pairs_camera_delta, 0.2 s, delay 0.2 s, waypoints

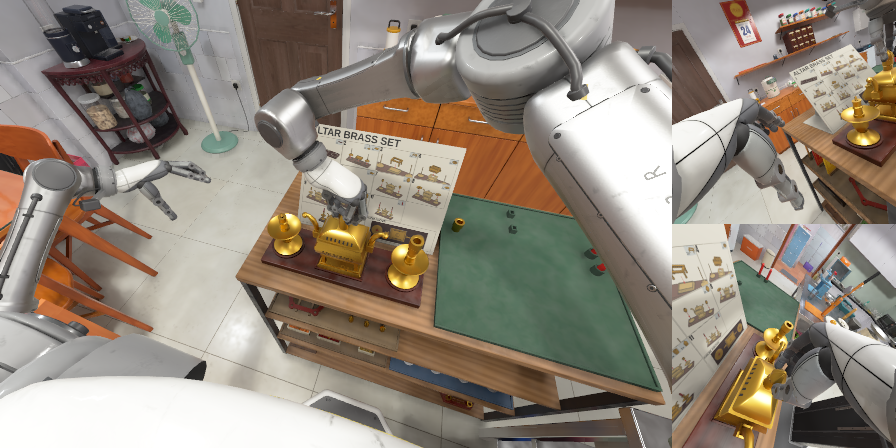R 19 -21 583, 0 63 78, 92 31 -25, 19, tips 15 30 134, 26 67 136, 6 64 134, -11 45 62. L -372 -68 667, 44 47 77, -55 81 -18, 104, tips 9 10 133, 25 -112 135, 6 -113 135, -11 -113 131. Base. Camera 653, 0 -63 -78

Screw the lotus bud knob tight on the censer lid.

R: position x=-1 y=+1 z=+1 rotation rx=-0.1 ry=+18.0 rz=+22.1 grip=-14 thumb thumb_x=+1 thumb_y=+15 thumb_z=-4 index index_x=-1 index_y=-8 index_z=-2 middle middle_x=+0 middle_y=-4 middle_z=-2 ring ring_x=+0 ring_y=+0 ring_z=-1 | L: position x=+0 y=+1 z=+0 rotation rx=-0.5 ry=-0.1 rz=+0.7
